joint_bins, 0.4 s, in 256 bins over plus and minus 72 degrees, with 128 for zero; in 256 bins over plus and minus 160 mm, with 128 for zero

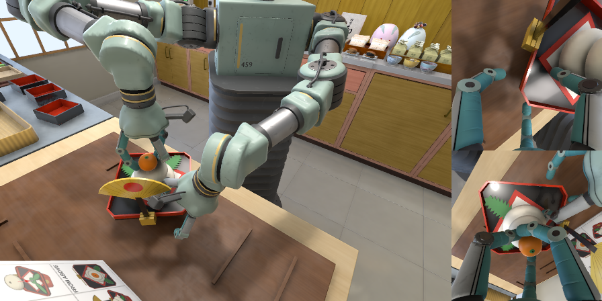R joints 117 58 -119 119 127 -93 110, 421 -303 163, 1 0 -100, 90 -43 1, 32, tips 0 -16 142, 13 -16 135, -24 25 146. L joints 85 -19 -104 37 -81 83 -99, 493 -236 69, -26 -38 -89, -51 -73 46, 83, tips 0 53 146, 42 -24 147, -41 -24 147. Torso joints 346. Base. Camera 816 -183 515, -77 10 -63, 8 100 5

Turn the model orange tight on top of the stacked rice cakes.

128 128 128 128 128 128 128 122 128 104 132 150 151 136 108 130 129 128 130 128 128 128 129 126 163 128 107 133 128 128 128 128 128 128 128 128 128 128
